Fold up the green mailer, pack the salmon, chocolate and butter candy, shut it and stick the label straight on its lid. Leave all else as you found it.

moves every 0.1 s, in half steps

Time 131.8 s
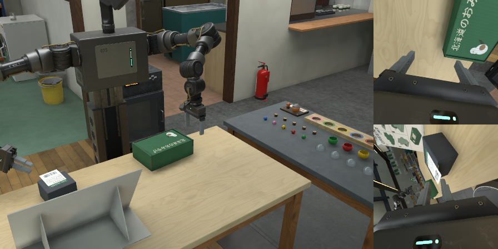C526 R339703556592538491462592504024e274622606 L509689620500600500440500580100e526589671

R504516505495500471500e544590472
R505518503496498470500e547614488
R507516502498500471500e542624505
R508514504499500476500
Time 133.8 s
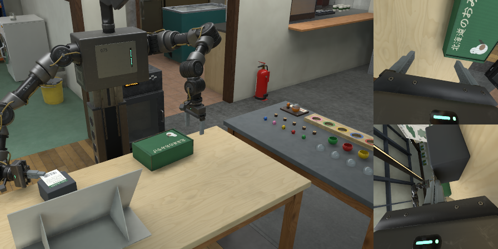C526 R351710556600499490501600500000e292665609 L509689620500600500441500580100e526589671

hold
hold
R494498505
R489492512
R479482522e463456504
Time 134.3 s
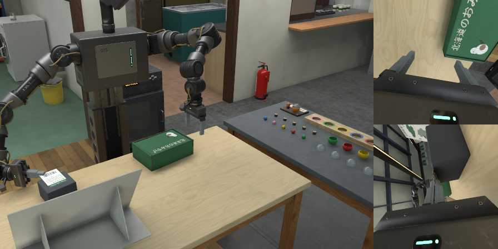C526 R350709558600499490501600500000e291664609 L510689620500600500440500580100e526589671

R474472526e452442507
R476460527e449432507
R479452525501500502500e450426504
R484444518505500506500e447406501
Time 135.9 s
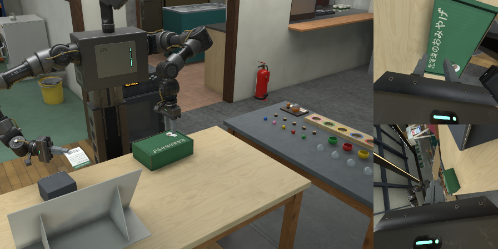C526 R375695580599506489494600507000e275635608 L479691619502600498437502578033e515591661

R629496569502502503500 L426506500499498498461
R630496571e541552475 L456504499
R629496569502502503500 L482502499
R630496571
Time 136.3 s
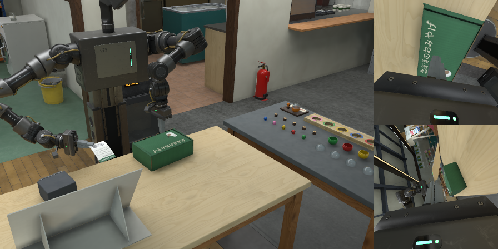C526 R399694593599508487493599508000e282644604 L471692619502600498437503577000e509592656

R629496569502502503500
R627496570
R626496569501502502500e592588484
R624496570501502502500e604590489
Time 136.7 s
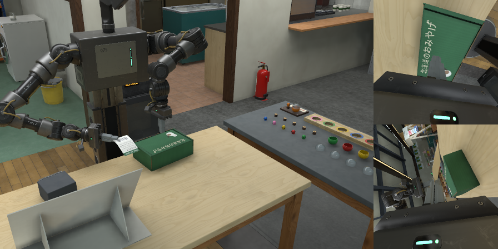C526 R424693606599509487492599509000e297661601 L471692619502600498437503578000e509592656

R623496571504502502500e612590500
R621498578e616592515 L501500502
R616504582501502502500e619592528 L501504502
R603522582e612586541 L501530502
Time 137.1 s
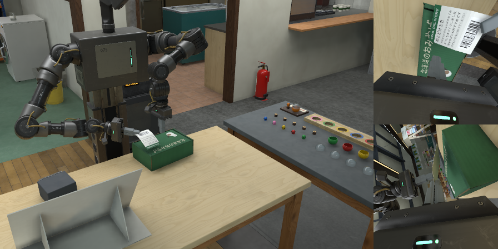C526 R447693621598510486491599511000e319678603 L471692619502600498437503578000e509592656

R588540573e598574550 L500558500
R559556548 L500576500
R529558523 L499574498
R506540508 L498554501e493532491
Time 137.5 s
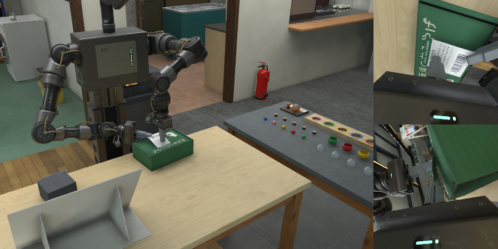C526 R457703629598510485491599511000e333689611 L471706619502600498437503578000e509601654

R500518503 L497532500e496516495
L500514500
L500508500
L500508500
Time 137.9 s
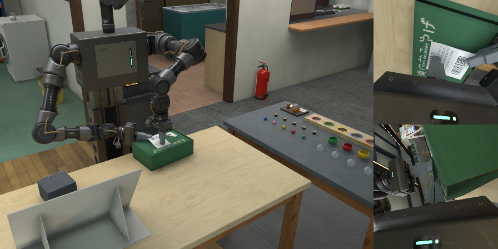C526 R457705630598510485491599511000e333690612 L471708619502600498437503578000e508604653

hold
hold
R500498500500500500510
R500498500500500500509
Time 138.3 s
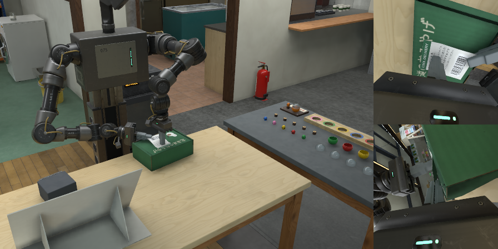C526 R457705630598511485491599511000e333690612 L471708619502600498437503578000e508604653

hold
hold
hold
hold
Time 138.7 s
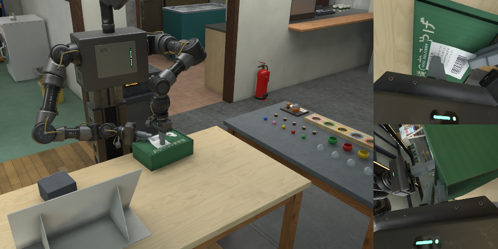C526 R457704630598511485491599511008e333690612 L471708619502600498437503578000e508604653

R498502501
R492502509
R485500517
R476498521
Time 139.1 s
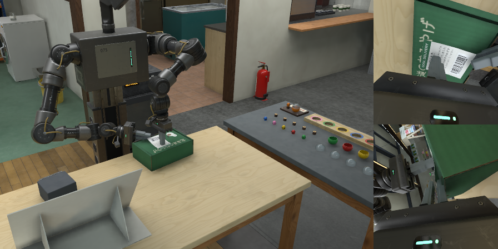C526 R455704632598511485491599511008e332691613 L471708619502600498437503578000e508604653

R466496522500498500500
R452490507500492510500 L497496505
R439482487499486521500 L490488513
R429472462499480531500e436392400 L475490530
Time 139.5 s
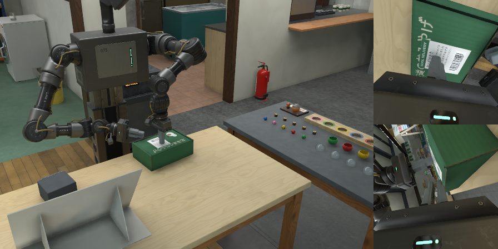C526 R446702632598519491482598510008e324686610 L470707621502600498437503578000e508603653

R422466447500474536521 L465498540
R425462434500470536500 L473510534
R430460425500466536538 L488516517
R439462420502466534500 L498512504
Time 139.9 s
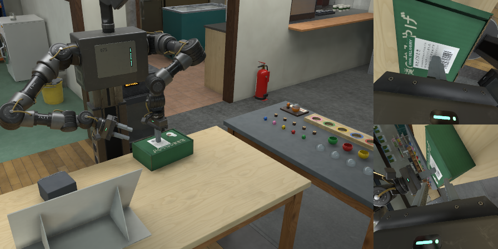C526 R432695620591540510459591503047e313657589 L466709626502600498437503577000e508604653

R444462419503466533520 L500504500500500500535
R453470430506470526500 L503496498
R464476445506476521500 L507486492501500502540
R480486468 L510484487501500502540
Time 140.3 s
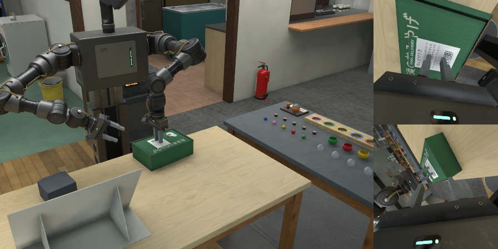C526 R423689608580553526445584498060e308635582 L466707625502600498437503577031e508604653

L510490487500500500540
L508500491500500500540
R501500502498498501500 L505504496500500500535
R500500500 L502512499
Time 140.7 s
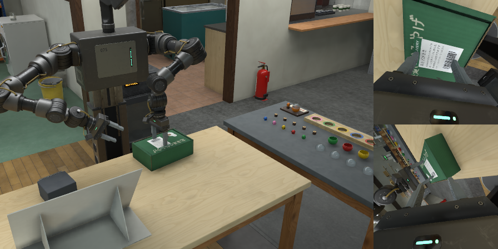C526 R423689607579554527444583497060e308633582 L468707623502600498437502578087e508603653

L500516500
L500514500
L500508500
L500504500
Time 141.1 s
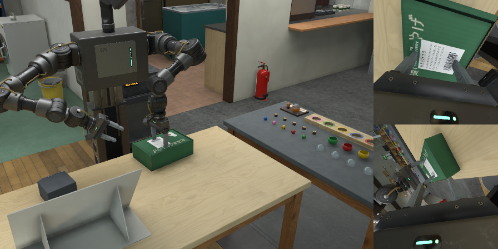C526 R423689607579555527444583496060e308633582 L468709623502600498437503578087e508604653

L502494503
L510460513
L521424524
L540406547
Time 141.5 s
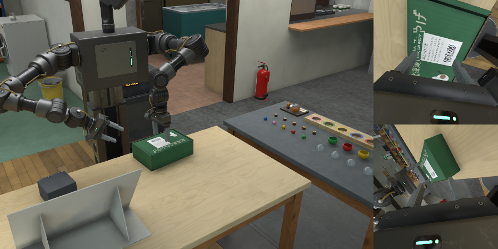C526 R423689607579554527444583497060e308633582 L470700626502600498437503578087e511599655

L557414569
L571428584
L576438586e571442589
L568448579
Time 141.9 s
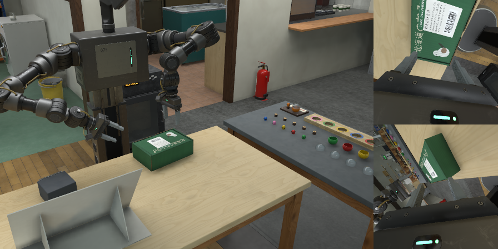C526 R423689607579555527444583496060e308633582 L483686641502600498437503578087e524587670

L556458568
L534474542
hold
hold
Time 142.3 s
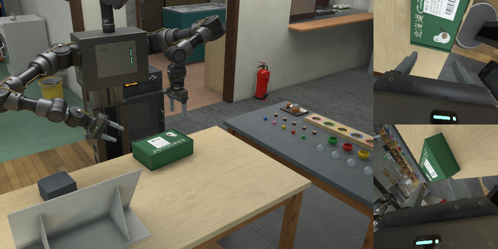C526 R423689607579555527444583496060e308633582 L489681649501600498437503578087e531582681

hold
hold
hold
hold
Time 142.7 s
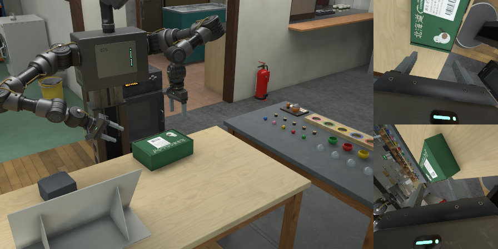C526 R423689607579555527444583496060e308633582 L489681648502600498437502578087e531582681

hold
hold
hold
hold
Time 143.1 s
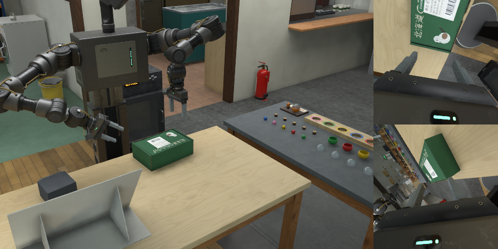C526 R423689607579555527444583496060e308633582 L489682648502600498437502578087e531582681

hold
hold
hold
hold
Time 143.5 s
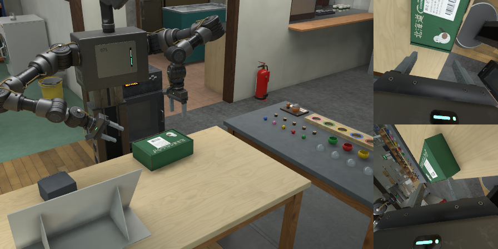C526 R423689607579555527444583496060e308633582 L489682648502600498437502578087e531582681

hold
hold
hold
hold
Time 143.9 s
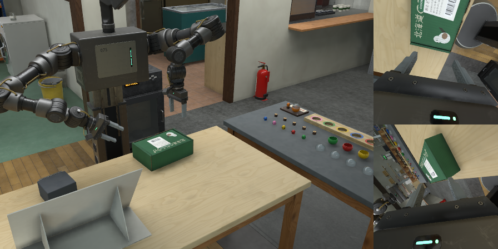C526 R423689607579555527444583496060e308633582 L489682648502600498437502578087e531582681

done
